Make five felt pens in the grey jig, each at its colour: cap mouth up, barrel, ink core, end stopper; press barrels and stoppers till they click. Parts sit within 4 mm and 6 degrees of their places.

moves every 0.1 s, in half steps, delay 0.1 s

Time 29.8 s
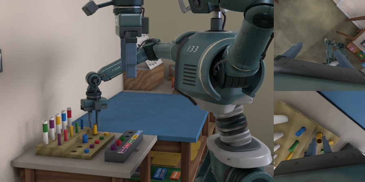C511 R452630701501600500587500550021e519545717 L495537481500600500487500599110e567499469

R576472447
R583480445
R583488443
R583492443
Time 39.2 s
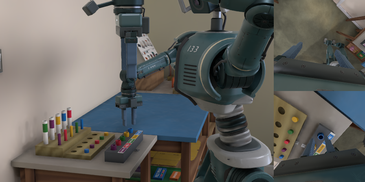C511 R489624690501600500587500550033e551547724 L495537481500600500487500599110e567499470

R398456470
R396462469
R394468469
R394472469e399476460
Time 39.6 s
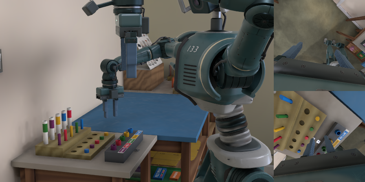C511 R468614684501600500587499550033e530544722 L495537481500600500487500599110e567499470

R394474469e405474455
R392476470e409478448
R393480468e411484440
R393484468e410490430
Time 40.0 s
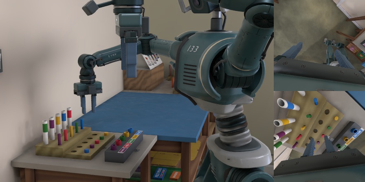C511 R446609677501600500587499550033e510539712 L495537481500600500487500599110e567499470

R393486468
R392494470
R398500472
R423514479
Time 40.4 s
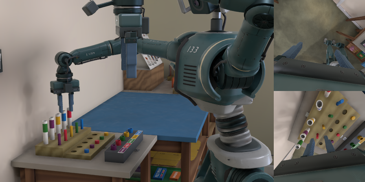C511 R423606670502600499587499550033e491538695 L495537481500600500487500599110e567499470

R451520488
R480516496
R494506500
hold
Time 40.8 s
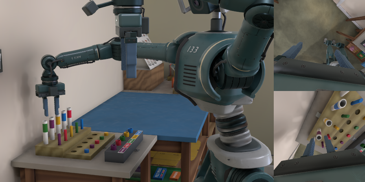C511 R411609667501600499587499550033e483541683 L495537481500600500487500599110e567499470

hold
hold
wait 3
R499522502
R499540502
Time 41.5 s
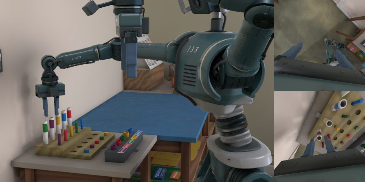C511 R411609667501600500587499550033e483542683 L495537481500600500487500599110e567499470

R500538500
R500520500500500500467
hold
hold
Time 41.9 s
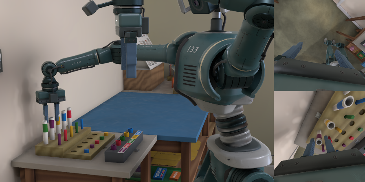C511 R411615667501600500587499550029e482545682 L495537481500600500487500599110e567499470

hold
hold
R500468500
R500434500
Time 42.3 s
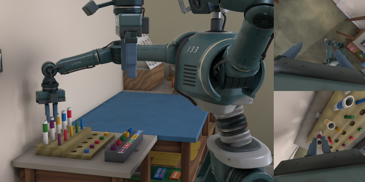C511 R411616667501600500587499550018e482545682 L495537481500600500487500599110e567499470

R502404499
R512396495
R536402484
R563420469e538448547
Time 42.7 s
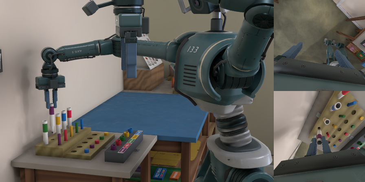C511 R412598667501600500587500550018e484537685 L495537481500600500487500599110e567499470

R588448457
R600474450
R603496449
R603508447
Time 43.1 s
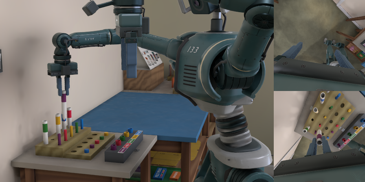C511 R428586659500600500587500550018e493529696 L495537481500600500487500599110e567499470

R605518448
R605526448
R603532449e518506518
R603538449e513502512
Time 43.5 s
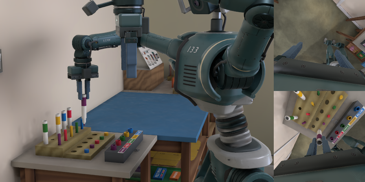C511 R450588648500600500587500550018e500530703 L495537481500600500487500599110e567499470

R598544450
R593548452
R571544465
R546534478
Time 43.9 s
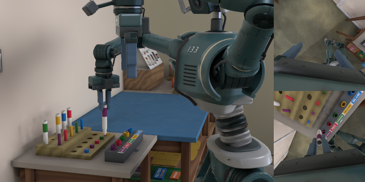C511 R471597638500600500587499550018e501531705 L495538481500600500487500599110e567499470

R522520490
R507508496
hold
hold
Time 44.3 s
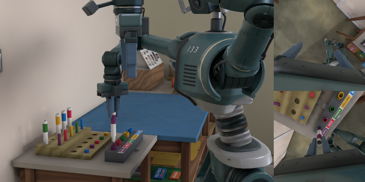C511 R477602635501600500587499550018e500533704 L495537481500600500487500599110e567499470

R498510499
R496522501
R498534501
R500540500
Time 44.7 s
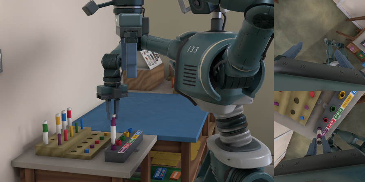C511 R477605635501600500587499550018e500533704 L495537481500600500487500599110e567499470

R500536500
R500530500
R500530500
R500528500
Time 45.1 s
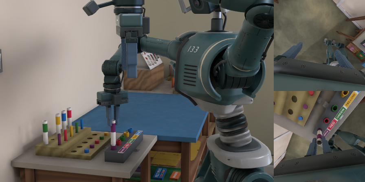C511 R477611635501600500587499550018e499536703 L495537481500600500487500599110e567499470

R502520501
hold
hold
R499508502
R499502502501500498510e499494498
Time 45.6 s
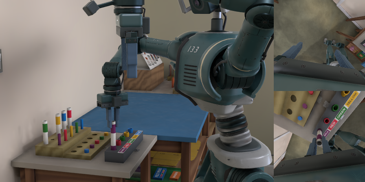C511 R477612634500600500587499550018e498537703 L495538481500600500487500599110e567499470

R499500502501500498508
hold
hold
hold
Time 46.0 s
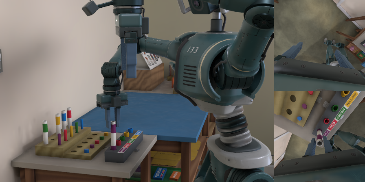C511 R476612635502600500587498550026e498536703 L495537481500600500487500599110e567499470

hold
R500472500499500502507
R496446505
R479440529
R458450557
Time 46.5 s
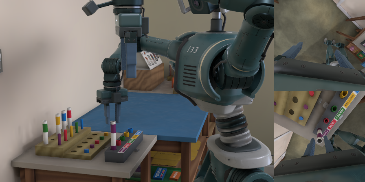C511 R476606635500600500587500550033e500534704 L495537481500600500487500599110e567499470

R444466577
R439482586
R437492588e529504521
R437498588e519498512
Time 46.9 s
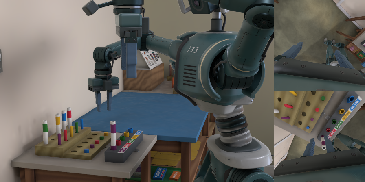C511 R466599650501600500587499550033e508534710 L495537481500600500487500599110e567499470

R434502589e512502508
R436506590
R437508588
R437510588
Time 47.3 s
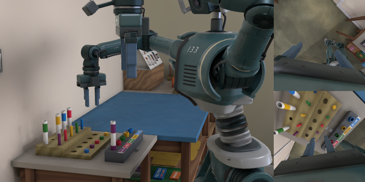C511 R452599668501600499587499550033e511535713 L495537481500600500487500599110e567499470

R437512586
R437514586500498500500
R435516585
R435518585
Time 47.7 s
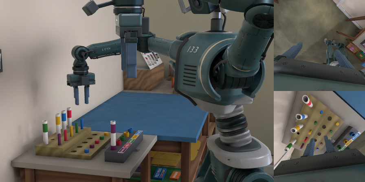C511 R439601687502600499587499550033e508537711 L495537481500600500487500599110e567499470

R438522582502500501500
R442526577
R456526558
R470524537
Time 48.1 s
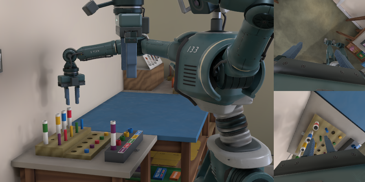C511 R426606704502600499586499550033e499540704 L495537481500600500487500599110e567499470

R485514514
R495506503
hold
R500500500
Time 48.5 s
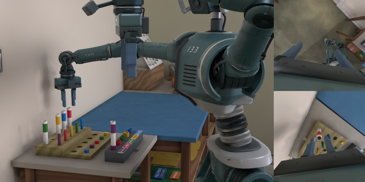C511 R422609709502600499586499550033e495542700 L495537481500600500487500599110e567499470

hold
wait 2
R500522500
R499542502
R499540502
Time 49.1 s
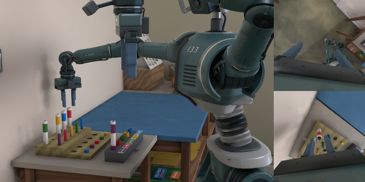C511 R422610709501600499586499550033e495543700 L495537481500600500487500599110e567499470

R498520499500500500467
hold
R500500500
hold
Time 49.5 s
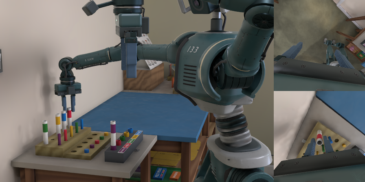C511 R422616709502600499586499550023e494545699 L495537481500600500487500599110e567499470

hold
hold
hold
R500470500e503478503 Le498500499
R500438500
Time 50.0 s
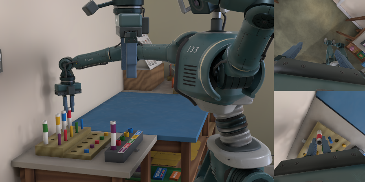C511 R422616709502600499586499550018e494545699 L495537481500600500487500599110e567499470

R503408497
R511398491
R527402472
R548418452
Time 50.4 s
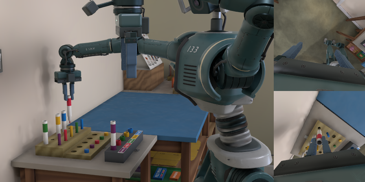C511 R423599708501600499586499550018e497537701 L495538481500600500487500599110e567499470

R566446432
R575470422
R579490417
R579502415
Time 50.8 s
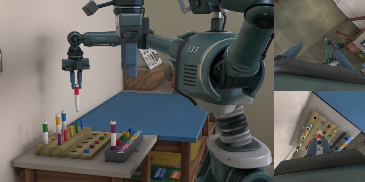C511 R435586696501600500586499550018e508532710 L495537481500600500487500599110e567499470

R581510416
R579516417e530504517
R579522415
R579528415
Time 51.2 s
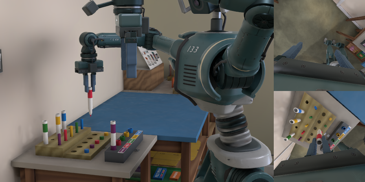C511 R452587678501600500586499550018e516534715 L495537481500600500487500599110e567499470

R579532417
R576534418
R576540420
R570544425e483498493
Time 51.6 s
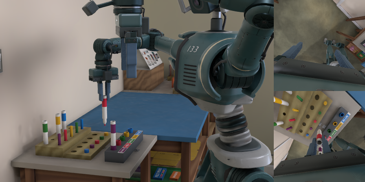C511 R468593661501600500586499550018e518535716 L495537481500600500487500599110e567499469

R554540443
R534530464
R515518484
R506508495
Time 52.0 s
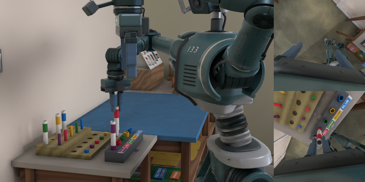C511 R480601649501600500586499550018e514535714 L495538481500600500487500599110e567499470

hold
hold
R498510501
R498522501
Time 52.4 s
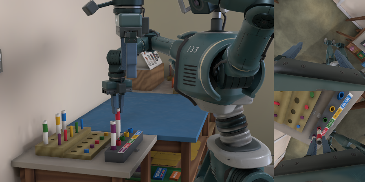C511 R481602649502600500586499550018e514536714 L495537481500600500487500599110e567499470

R500534500
R500540500
R500536500
R499530502
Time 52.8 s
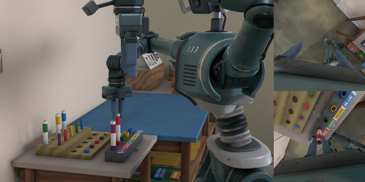C511 R480608649502600500586499550018e513537714 L495537481500600500487500599110e567499470

R499530502
R499528502
hold
R500516500500500500500
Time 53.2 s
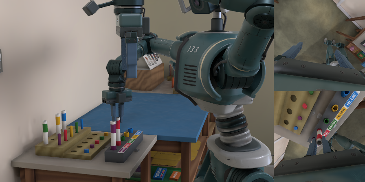C511 R480612649501600500586499550019e512538714 L495537481500600500487500599110e567499470

hold
hold
R501506502
R501502502500500500510
R499500502500500500508
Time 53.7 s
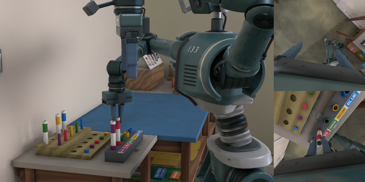C511 R480612648501600500586499550018e512539713 L495538481500600500487500599110e567500470

R500500500
hold
hold
hold
R500468500500500500507
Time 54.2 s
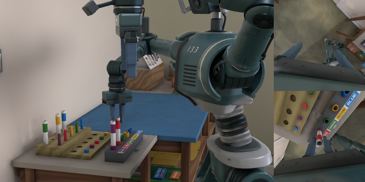C511 R480612649501600500587499550026e512539714 L495537481500600500487500599110e567499470

R494440500e508480502
R464434502e495470494
R432446505
R402466507
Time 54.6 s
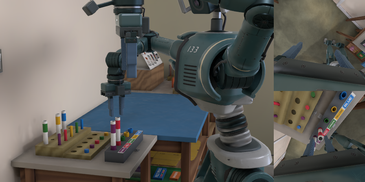C511 R478603649501600500587499550033e513535713 L495537481500600500487500599110e567499470

R389486507
R386498506
R383504507
R383508507e444496448
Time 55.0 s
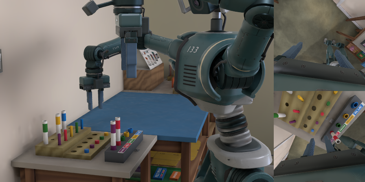C511 R456598650502600500587499550033e503532706 L495537481500600500487500599110e567499470

R385512508e444498442
R383514507
R383518507
R389524507
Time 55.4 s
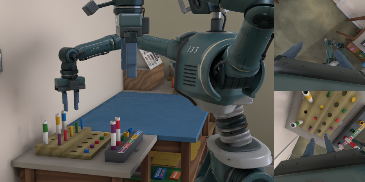C511 R431600652502600500587499550033e491532694 L495537481500600500487500599110e567500470

R398530507
R421534506
R449536504
R474526503
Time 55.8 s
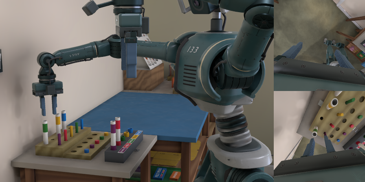C511 R411605653502600499587499550033e480539676 L495537481500600500487500599110e567500470

hold
hold
hold
hold
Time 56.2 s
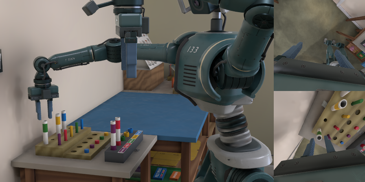C511 R407609653501600499586499550033e478542672 L495537481500600500487500599110e567500470

hold
R499524502
R499544502
R500540500
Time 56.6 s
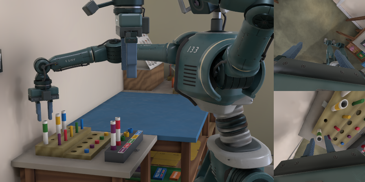C511 R407612653501600500587499550033e478543672 L495537481500600500487500599110e567500470

R498520499500500500467
hold
hold
hold
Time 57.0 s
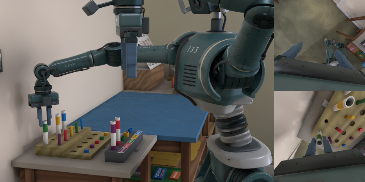C511 R407616653501600500587499550019e478546671 L495537481500600500487500599110e567500470

hold
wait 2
R500472500
R500442500
R502414501
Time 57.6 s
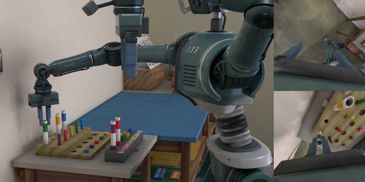C511 R407614653501600500587499550018e478545671 L495538481500600500487500599110e567500470

R510402501
R532404505
R558416507e540440568
R582440512
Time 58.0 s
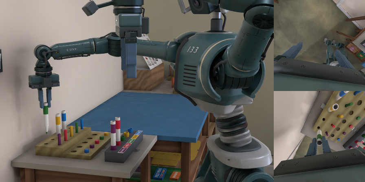C511 R410595653501600500587499550018e480535677 L495538481500600500487500599110e567500470

R599466512
R607488513
R609500513
R611510514
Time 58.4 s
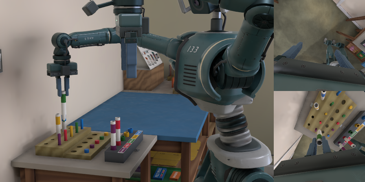C511 R429586656500600500586500550018e493528695 L495538481500600500487500599110e567499470

R611516514
R609522513e568514558
R607528513
R607534513
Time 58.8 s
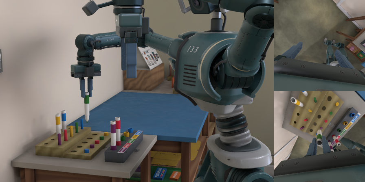C511 R452588659501600500586500550018e507530709 L495537481500600500487500599110e567499470

R605536512
R601540511
R593542511
R571540508
